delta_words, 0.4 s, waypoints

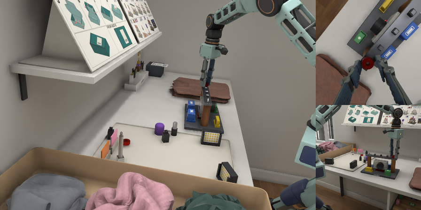R 267 372 1243, 0 100 0, -66 0 -75, 39. Base. Camera 530, 3 38 92, 100 -9 0

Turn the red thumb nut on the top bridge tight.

R right 1 up 2 away 1 ccw 24 close 1 B500500500
